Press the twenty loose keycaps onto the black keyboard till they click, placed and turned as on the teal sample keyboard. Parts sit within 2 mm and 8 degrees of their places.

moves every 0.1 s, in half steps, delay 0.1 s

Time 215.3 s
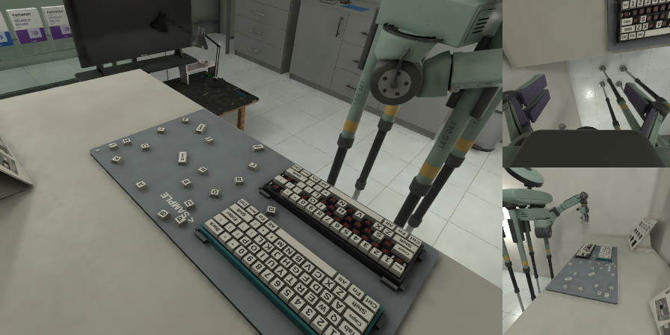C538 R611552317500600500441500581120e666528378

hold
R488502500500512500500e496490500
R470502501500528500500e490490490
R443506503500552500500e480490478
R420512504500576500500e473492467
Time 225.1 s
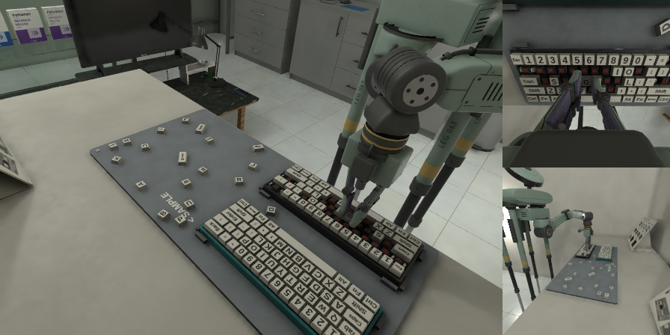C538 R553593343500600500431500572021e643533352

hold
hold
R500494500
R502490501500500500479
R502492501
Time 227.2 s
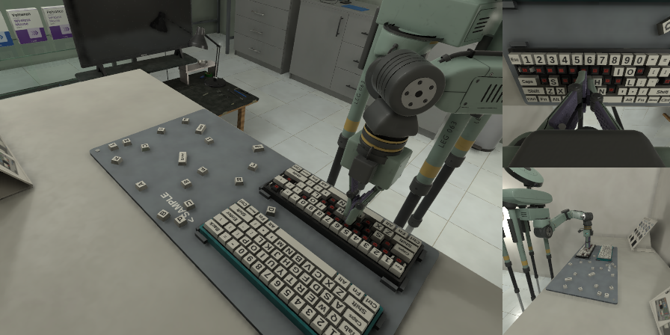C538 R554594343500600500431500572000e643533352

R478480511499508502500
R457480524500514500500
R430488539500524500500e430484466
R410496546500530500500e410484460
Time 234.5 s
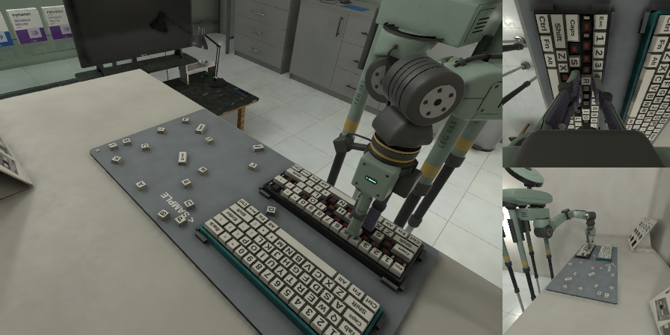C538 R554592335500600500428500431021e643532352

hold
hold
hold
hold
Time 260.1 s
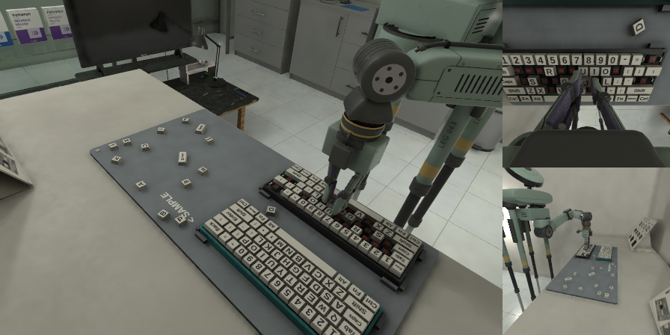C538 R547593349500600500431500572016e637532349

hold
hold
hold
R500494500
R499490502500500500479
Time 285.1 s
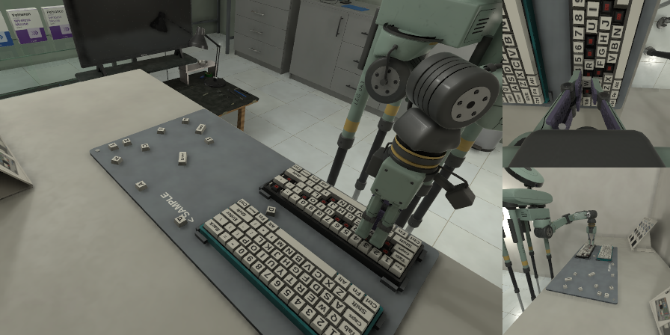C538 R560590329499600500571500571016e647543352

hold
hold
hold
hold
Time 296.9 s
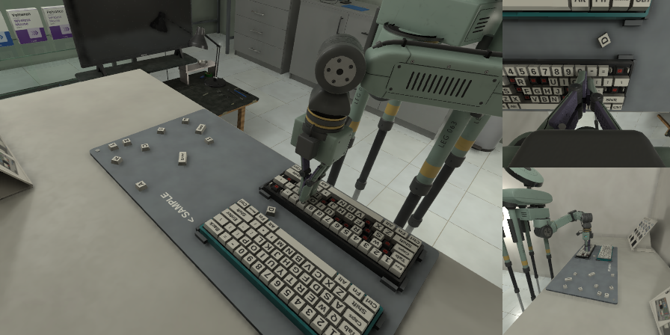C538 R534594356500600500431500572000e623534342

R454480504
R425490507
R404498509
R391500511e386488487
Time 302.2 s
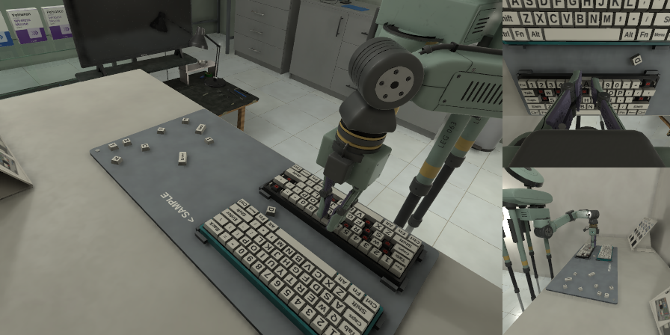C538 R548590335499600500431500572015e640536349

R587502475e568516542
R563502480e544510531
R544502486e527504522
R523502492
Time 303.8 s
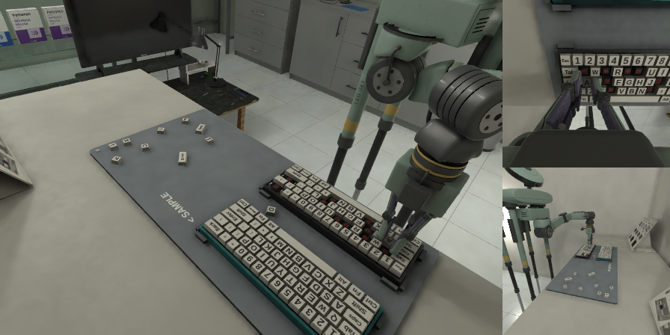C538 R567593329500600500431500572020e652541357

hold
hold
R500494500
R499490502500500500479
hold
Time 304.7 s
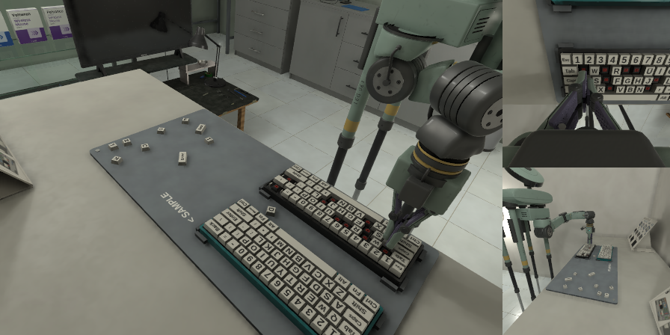C538 R567592329500600500431500572000e652540357

R500502500
R500510500
R500518500
R500520500
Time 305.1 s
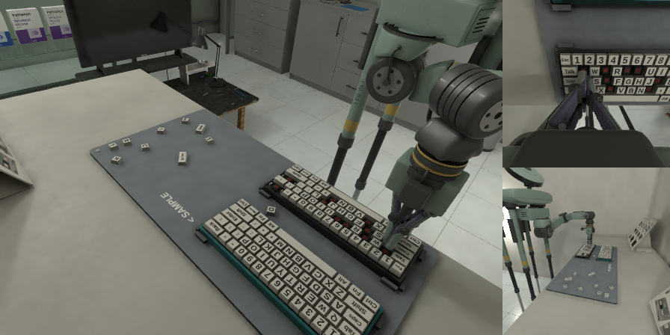C538 R567594329500600500431500572000e652541356

R500520500
R500526500
R500528500
R500528500
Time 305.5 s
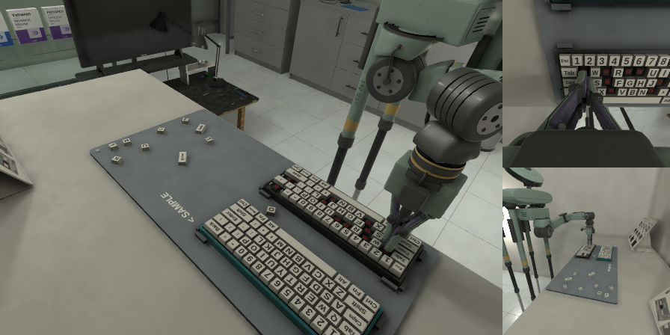C538 R567594329500600500431500572000e652542356

hold
hold
R500506500e504498505
R498488504502500501520e502488505
R483480518
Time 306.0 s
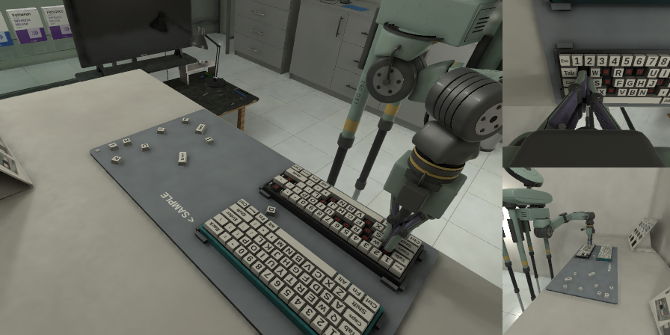C538 R566594329500600501431500572000e652541357

R465480535
R440488554500502500500
R423496569500504500500e446478466
R413500582e432470462
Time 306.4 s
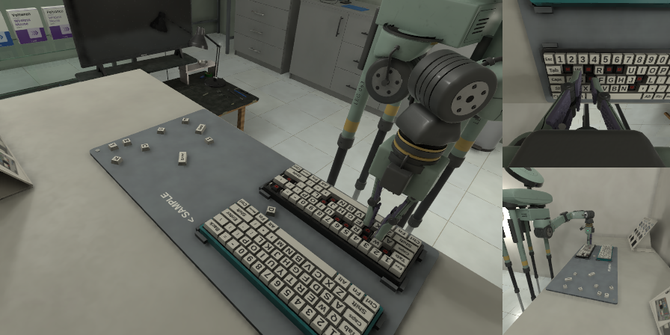C538 R557591338500600500431500573024e644537351

R410500585500502500500e417468461
R406500587500502500500e408470460
R409502587501504503500e400476465
R410500585e389504461
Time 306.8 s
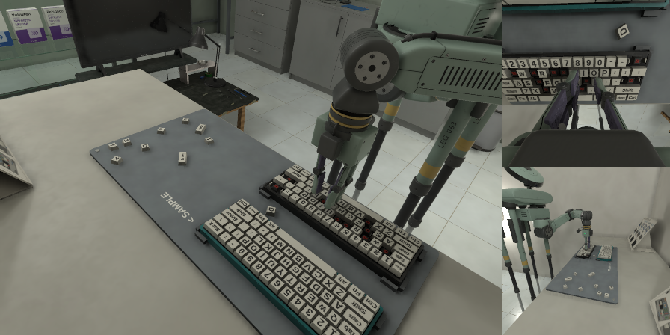C538 R535591359500600500433501574026e624530343

R409500587502502501500e377514462
R407502586502502501500e371500477
R410502585500504500500e372492491
R410502585e366516494
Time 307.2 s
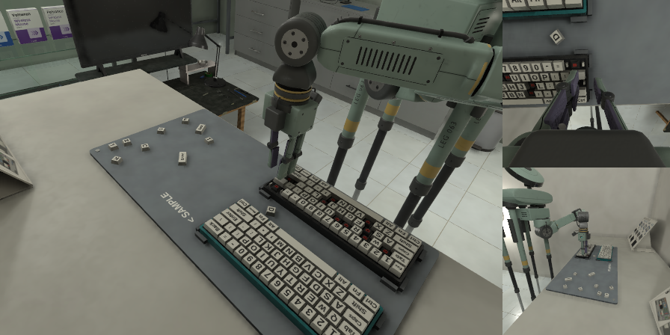C538 R515591378501600500435501576026e596530338

R410502585501502503500
R408504584501502503500
R410502585
R419502576500502500500
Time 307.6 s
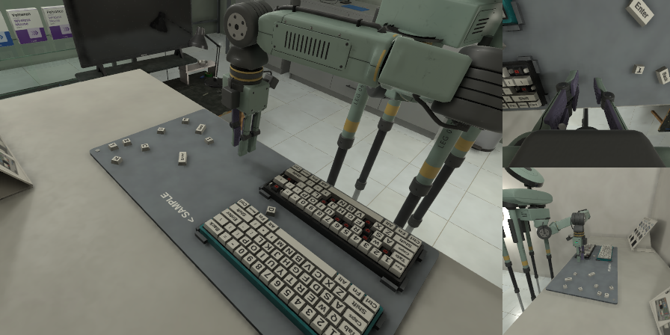C538 R495591396501600500436501577026e567532342

R430502564e413494537
R451502544501502503500e445492529
R468500528
R484500512
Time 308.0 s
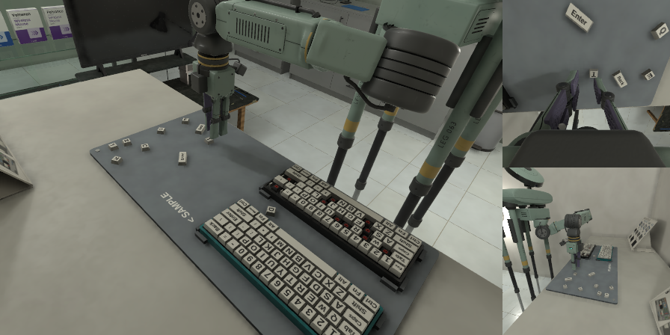C538 R484592407501600500437500577026e552531349

hold
hold
hold
hold
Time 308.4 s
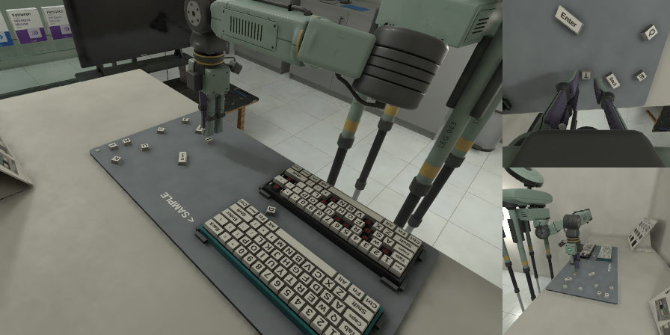C538 R483592408500600500437500577026e552531349

R498516499500502500500
R499532497
R499534497500502500500
R499526497
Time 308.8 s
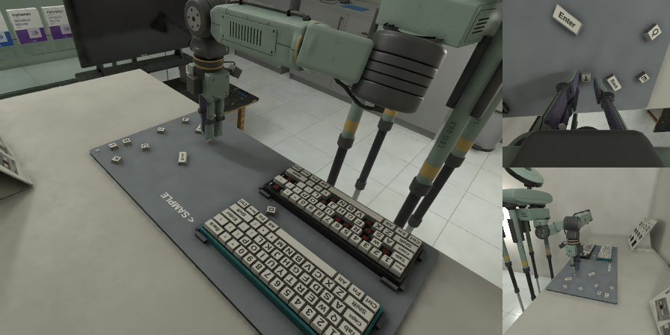C538 R483597407500600500438500578026e551534348

R500516500
R500508500
R500504500
hold
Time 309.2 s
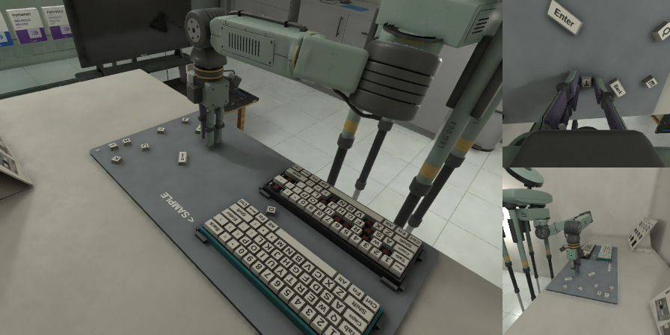C538 R483599407500600500438500578026e551535348

R500500500500500500487
hold
hold
hold
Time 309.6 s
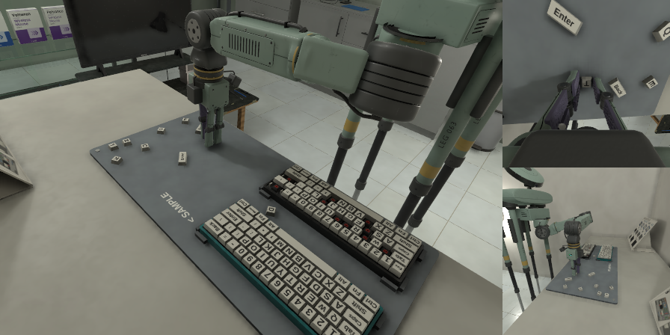C538 R483599407500600500438500578017e551535348

hold
hold
R502480496500504500500
R507458492500510500500
R522454478500528500500e531484490
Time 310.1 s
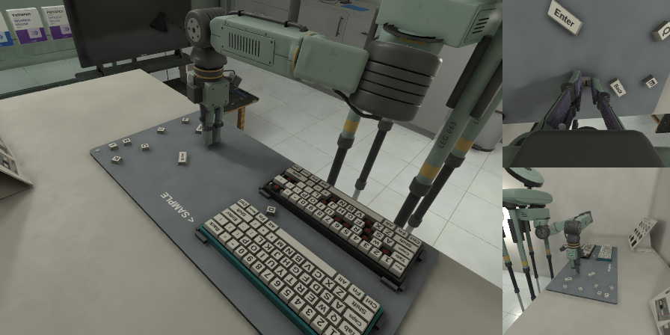C538 R484595406500600500441500580015e552534347

R539464462500548500500e549494477
R555478446500568500500e568514464
R567490432501586498500e581534458
R571498430499592497500e586540461
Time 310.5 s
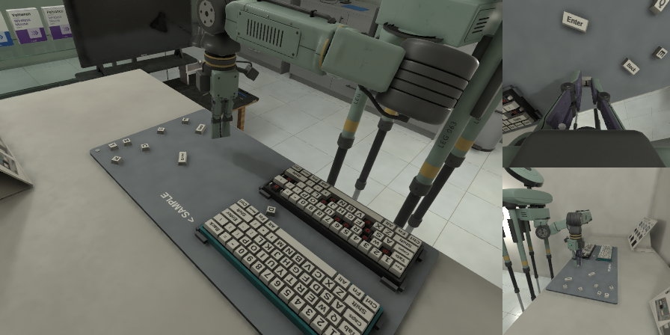C538 R495589395500600500485500599015e567536340

R572500428498594499500e590544465
R573500426500594500500e593546472
R572502428501592498500e601520483
R571502430498592499500e604500494
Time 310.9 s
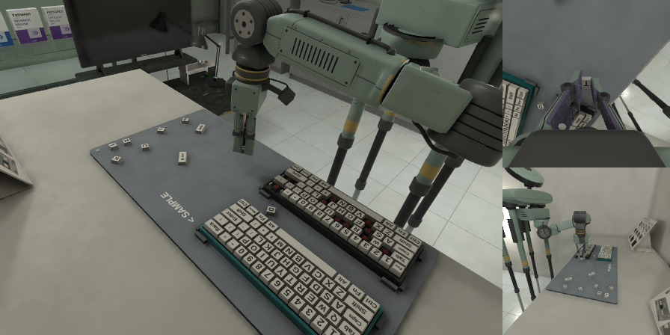C538 R509589381499600501545500589015e588544334

R571502430498592499500e605496501
R573502426498596499500e607494509
R570502427499594497500e598502513
R569502429499592497500e594496520
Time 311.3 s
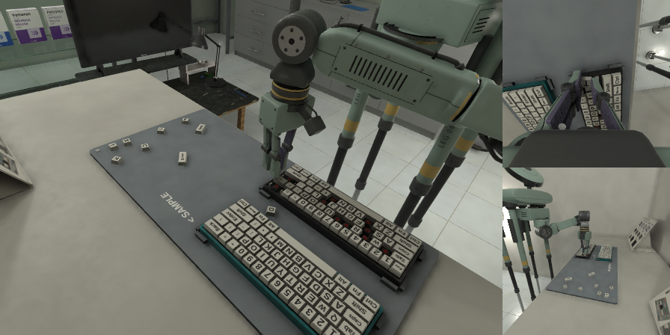C538 R524590365499600500592501539015e611544336

R572502428500592500500e590512523
R573502426500596500500e588512526
R572502428498594499500e581504531
R563502436498584499500e570484534
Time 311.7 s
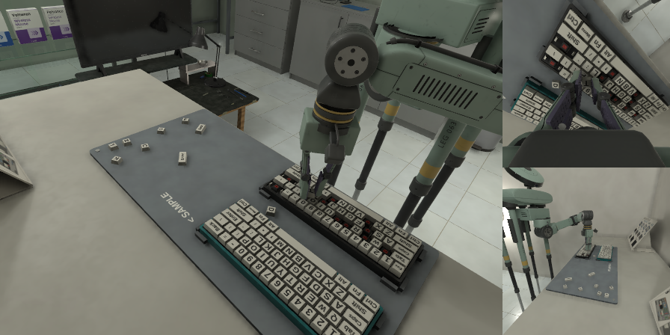C538 R542590348500600500593501463015e631545342

R551502448498570499500e553494527
R538502460498552499500e534508517
R525502475500534500500
R511500488500518500500
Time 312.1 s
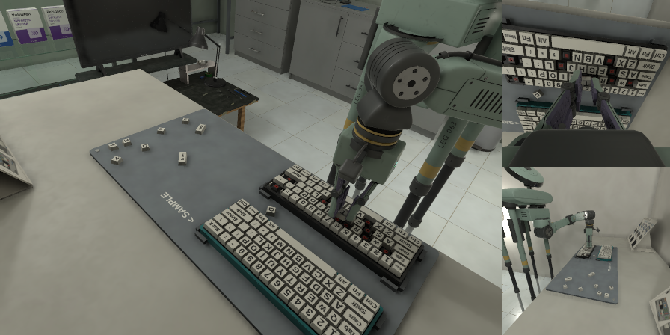C538 R551590339500600500571501429015e639547346

R502500496
R500500500
hold
hold
R500506500
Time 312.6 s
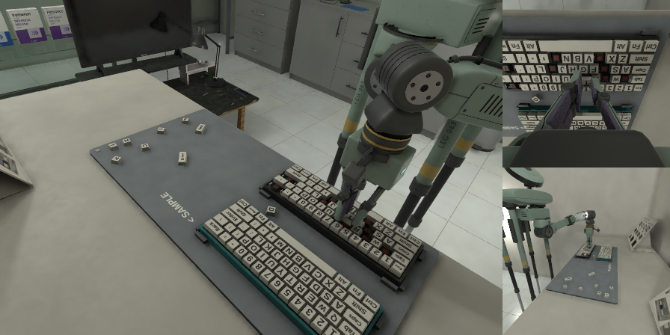C538 R551590338500600500569500428015e640547346

R500512500
R500514500
R500510500
R500506500
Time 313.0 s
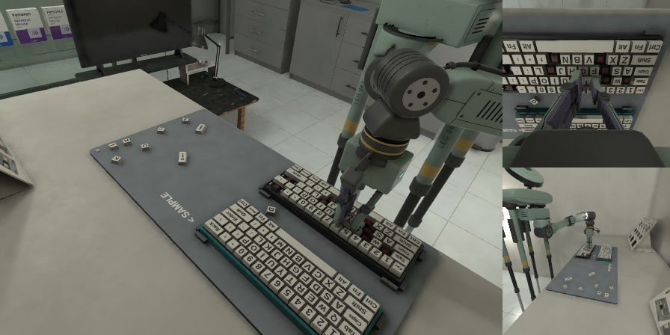C538 R551593338500600500569500428015e640549346

R500504500500500500505
hold
hold
hold
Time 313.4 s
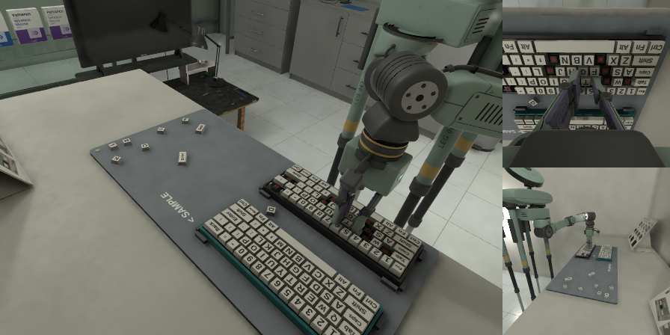C538 R551593338500600500569500428021e640549346

hold
R500494500
R500490500500500500479
hold
hold
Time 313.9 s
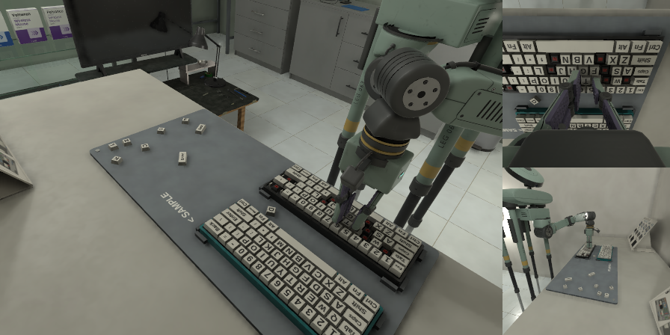C538 R551592338500600500569500428011e640548346

hold
hold
hold
hold
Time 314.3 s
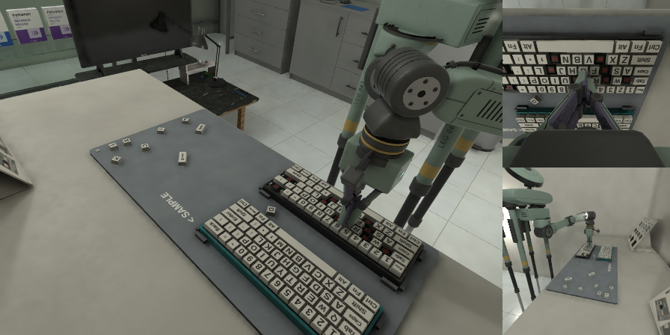C538 R551592338500600500569500428000e640548346

R500508500
R500518500
R500522500e502504501
R499520502
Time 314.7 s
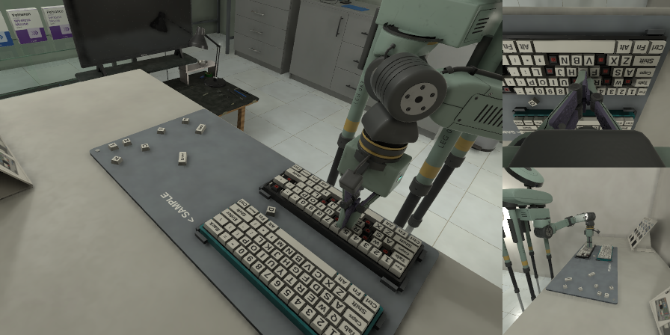C538 R551594338499600500569500428000e640549346

R499524502
R499528502501500498500
hold
hold
R500506500
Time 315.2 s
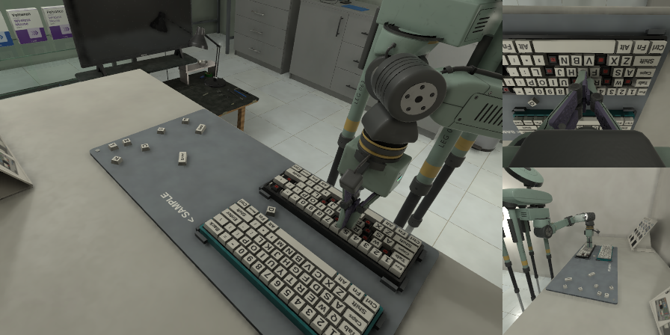C538 R551594338499600499570500428000e640549346

R496488503501500498520
R480480512501494498500
R460480526500488500500e463472484
R437490540500480500500e442466477
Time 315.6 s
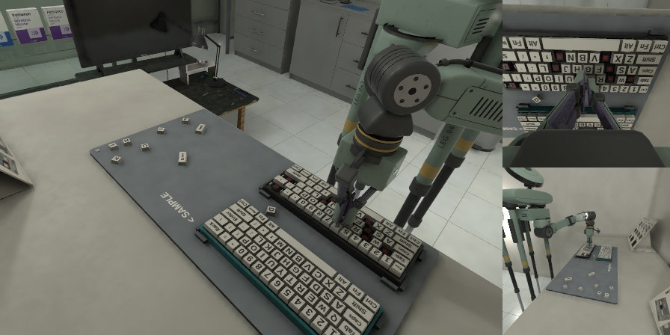C538 R545591342500600500574500433015e635546344

R417496550500474500500e418468471
R405498557500470500500e403470469
R400500561500468500500e395470474
R400500561499468502500e392472481
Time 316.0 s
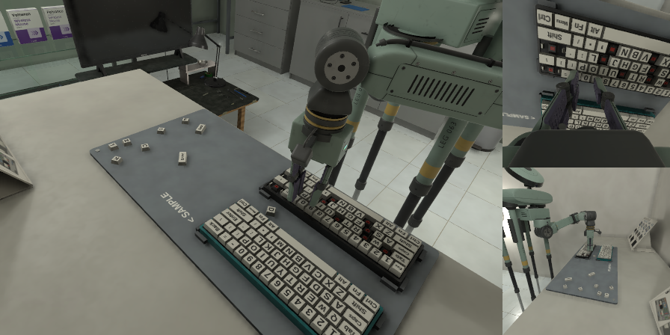C538 R527591353501600500586499448026e615539338

R397500562499468502500e385472489
R399500558501468503500e389474498
R397502562502466501500e385478505
R399502563502468501500e386482512
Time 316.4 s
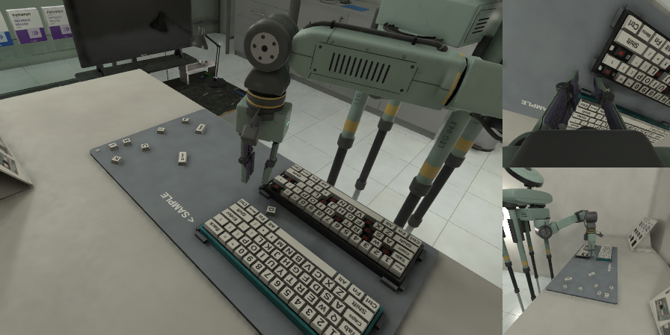C538 R502591368501600500597499474026e589533337

R400502561499468502500e388486520
R397502562499468502500e389488528
R401504559499468502500e395492533
R411502554501472503500e407496536
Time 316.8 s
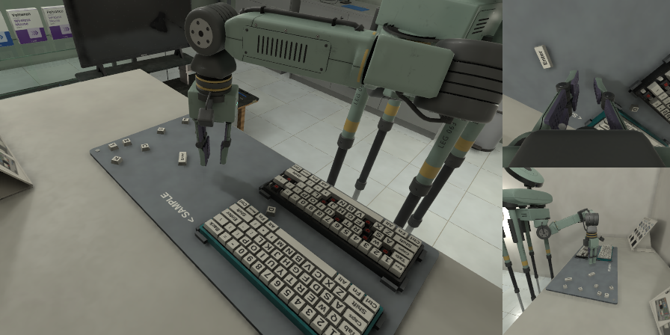C538 R480591382501600500600499497026e565530343

R426502543501476503500e427500533
R443502533501482503500e444502526
R463502521499488502500
R484502509
